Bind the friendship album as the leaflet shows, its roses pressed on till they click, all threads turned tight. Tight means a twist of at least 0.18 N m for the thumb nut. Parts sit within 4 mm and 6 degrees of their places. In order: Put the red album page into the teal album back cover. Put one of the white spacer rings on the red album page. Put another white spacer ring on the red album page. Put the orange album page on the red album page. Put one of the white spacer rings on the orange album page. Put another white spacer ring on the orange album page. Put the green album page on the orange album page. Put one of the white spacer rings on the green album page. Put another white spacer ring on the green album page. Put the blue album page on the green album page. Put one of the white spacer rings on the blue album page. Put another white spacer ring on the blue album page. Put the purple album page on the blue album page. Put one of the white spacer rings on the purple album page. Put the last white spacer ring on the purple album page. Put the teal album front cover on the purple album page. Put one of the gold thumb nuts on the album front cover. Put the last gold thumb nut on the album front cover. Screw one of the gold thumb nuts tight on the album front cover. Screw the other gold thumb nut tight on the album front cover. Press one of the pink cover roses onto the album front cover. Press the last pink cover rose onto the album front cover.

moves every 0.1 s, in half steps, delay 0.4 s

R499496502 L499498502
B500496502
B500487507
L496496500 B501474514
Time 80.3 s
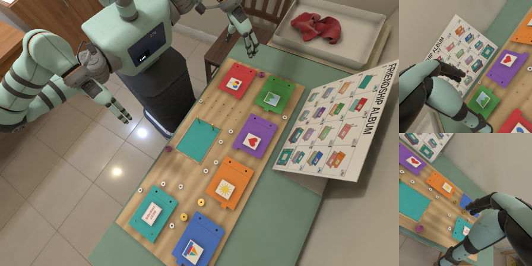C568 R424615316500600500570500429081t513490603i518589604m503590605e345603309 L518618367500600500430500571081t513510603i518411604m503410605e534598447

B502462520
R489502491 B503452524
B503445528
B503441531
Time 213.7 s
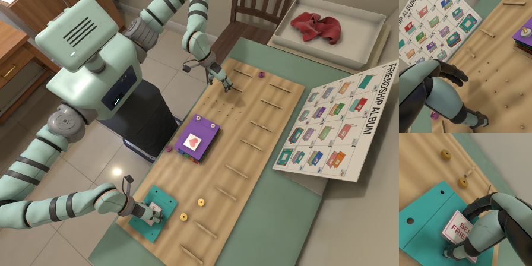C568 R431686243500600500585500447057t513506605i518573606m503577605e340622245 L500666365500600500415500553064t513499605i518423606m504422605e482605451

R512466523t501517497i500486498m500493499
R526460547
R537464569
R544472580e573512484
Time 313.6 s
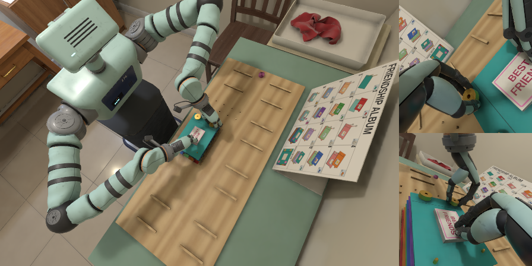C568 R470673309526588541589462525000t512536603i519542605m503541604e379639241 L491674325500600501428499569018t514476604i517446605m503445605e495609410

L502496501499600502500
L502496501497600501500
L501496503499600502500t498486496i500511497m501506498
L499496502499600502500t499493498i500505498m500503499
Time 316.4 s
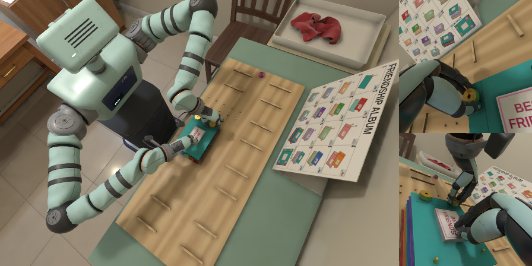C568 R470673309526588541589462525000t512536603i519542605m503541604e379639241 L491674325500600500401500514022t513478605i518444605m504443605e489602395

L500498504500600500500
L500498504499600502500m500505499e511540566
L500498504499600502500
L501498503497600501500
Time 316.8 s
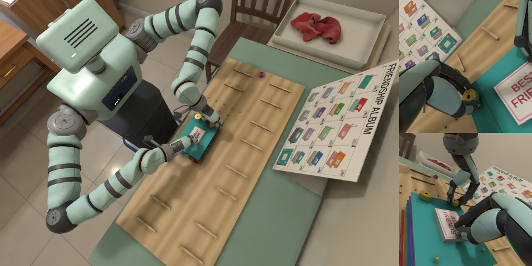C568 R470673309526588541589462525000t512536603i519542605m503541605e379639241 L491674325500600501416499554018t514476604i518446605m503445605e495609406

L501498503497600501500
L502498504499600502500
L502498501499600502500
L502498501499600502500t498486496
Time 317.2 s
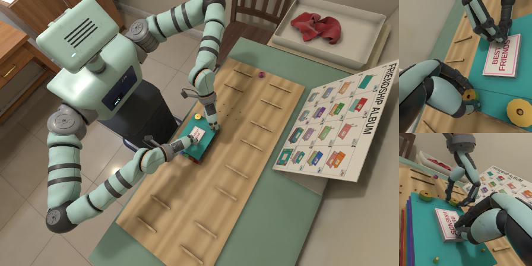C568 R470673309526588540589462525000t512536603i519542605m503541605e379639241 L490674326500600502477498597018t514476604i518446605m503445605e497617420

L502498501499600502500t499493498i500505498m500502499
Rt500502499 L500498500501600503500t499500500i500499500m500499500
L500498500500548500500t500501500
L498498499501466498500t500502500i500498500m500498500e501490523
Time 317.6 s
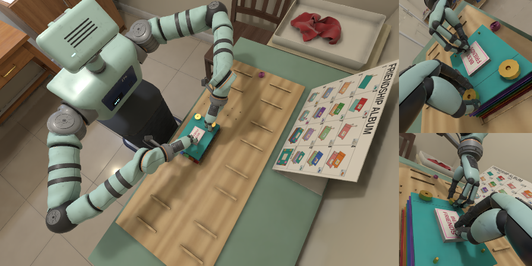C568 R470673309526588540589462525000t512536603i519542605m503541605e379639241 L491674326501600501551499586018t515476604i518446605m503445605e500628417

L497496501501416498500t499502500i500498500m500497500
L499496502500402500500t500503500i500497500m500496500
L499498502499400502500t499505500i500494500m500495500
L498496499497400501500t498504500
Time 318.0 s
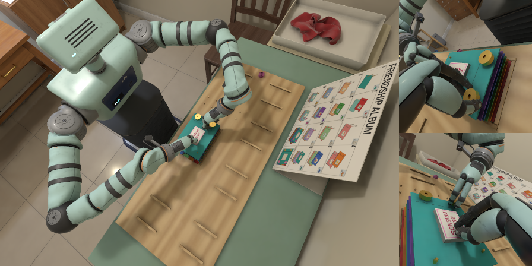C568 R470673309526588541589462525000t512535603i519542605m503541604e379639241 L491674326500600500590500543020t516477604i518444606m503444605e500633405

L498496499498400499500t498502500i500497500m501498500
L497496501498400499500e488444498
L497496501498400499500
L498496499498402499500
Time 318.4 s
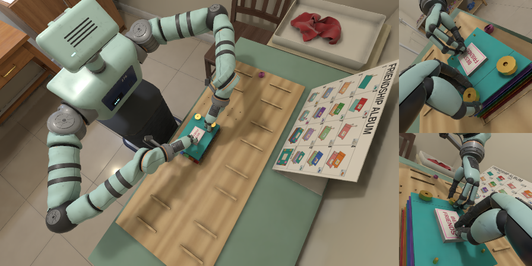C568 R470673309526588540589462525000t512535603i519542605m503541604e379639241 L491675326500600501533499594029t515482604i518440606m503439605e499624420

Rt501503500 L498498499498400499500
Re503504499 L500498500500400500500t500499500i500502500m500501500e484456419
Ri499497499 L501496498501400498500t500495500i500506500m500505500
L500494500502400497500
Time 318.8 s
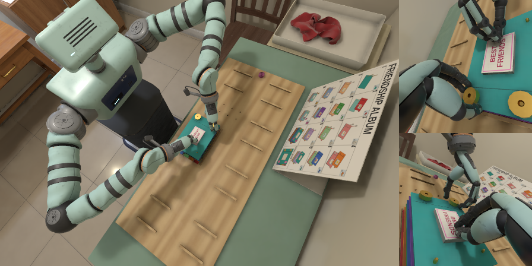C568 R470673309526588540589462525000t512535603i519542605m503541604e379639241 L491674326500600501467499595032t513483604i518438606m504438605e497615419

L500494500502426497500i500506500m500505500
L500496500502466497500t500496500i500506500m500505500
L499496502501492498500i500502500m500505500
Lt499500500i500503499m500501500
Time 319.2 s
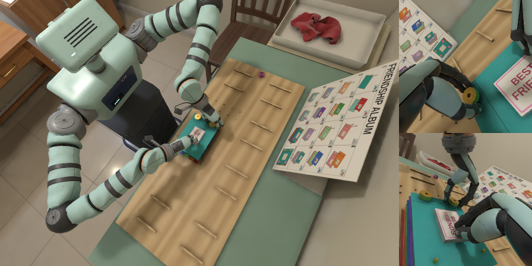C568 R470673309526588540589462525000t512536604i519542605m503541604e379639241 L491675325498600500411499546030t513482604i518440606m504439605e493606404

Ri500497499 Lt500493498i499506498m500502498
L498498503500528500500t501487497i499510497m500504498
L498498503500568500500t501484495i499511496m500505497
L498498503500592500500i499511496
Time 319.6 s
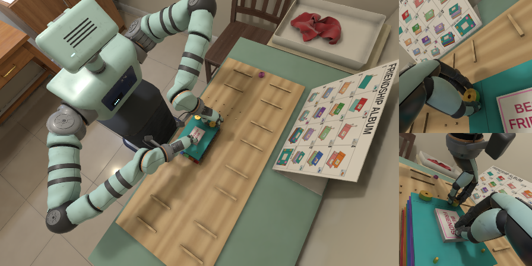C568 R470673309526588541589462525000t512536604i518542605m503541605e379639241 L491674325500600500401500514021t513478605i518445606m504444606e489601395

L500498504500598500500t500485495i499512496m500506498
L500498504499600502500e519548580
L501498503499600502500
L501498503497600501500t499486496
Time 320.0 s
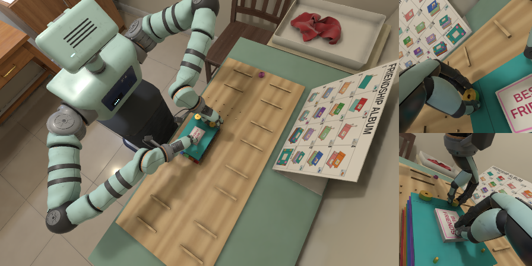C568 R470673309526588541589462525000t512536604i519542605m503541605e379639241 L491674325500600501407500538019t514476604i518446605m503444605e492605401

L501498503497600501500
L501498503499600502500
L501498503499600502500
L502498501499600502500
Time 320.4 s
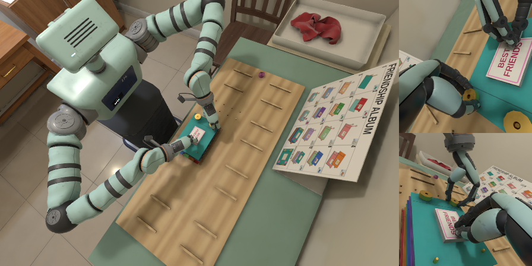C568 R470673309526588540589462525000t512536604i519542605m503541605e379639241 L491674325500600502459499591018t514476604i517446605m503445605e497614418

Rt500502499 L502496501499600502500i500511497
L502498501499600502500t499493498i500505498m500502499
L500498500499598502500t499500500i499500500m500499500e497520413
L500496500499546502500t500501500i500499500
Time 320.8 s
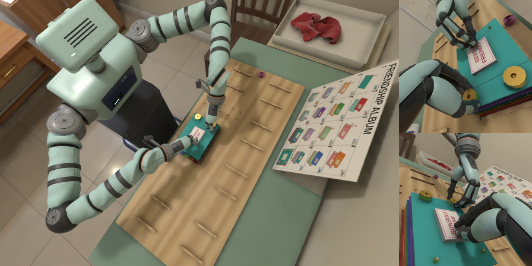C568 R470673309526588540589462525000t512536604i519542605m503541605e379639241 L491674326501600501534499594018t514476604i517446605m503445605e499624419

L501498498500466500500t500502500i500499500m500498500
L501498498501416498500t499502500i500498500m500497500
L502498501500402500500t499503500i500497500m500496500
L502496501498400499500t499504500i500495500m500496500e493458556
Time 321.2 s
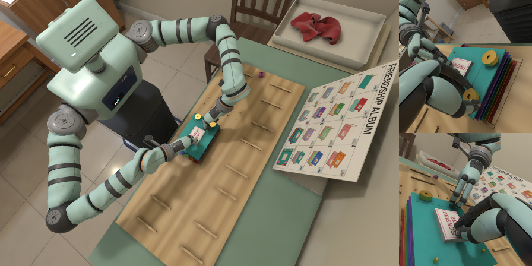C568 R470673309526588540589462525000t512535604i519542605m503541604e379639241 L491674326500600500589500545020t514477604i517445605m503445605e499631405

L499496502498400499500i500496500
L498496503498400499500t499502500
L498496503497402501500
L497496501497402501500
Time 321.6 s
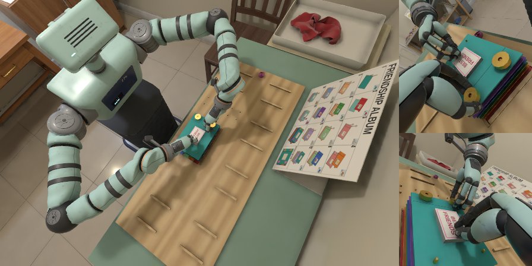C568 R470673309526588540589462525000t512535604i519542605m503541604e379639241 L491675325500600501558499581025t514480604i517442605m503442605e500628415

L497496501500400500500i501500500
L499496502501400498500m501499500
L500496500499400497500t500499500i500501500m501500500
Rt501503499 L498496499499398497500t500495500i500506500m500505500e473450406
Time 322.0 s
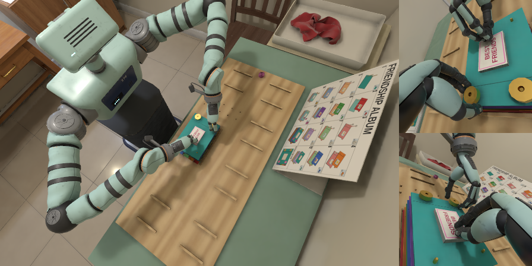C568 R470673309526588540589462525000t512535604i519542605m503541604e379639241 L491675326500600501486499599031t513483604i517438606m503439605e497616421

L497496501501400498500m500505500
L499494502502426497500t500495500i500506500
L499496502502468497500t500496500i500501500m500505500
Lt500501500
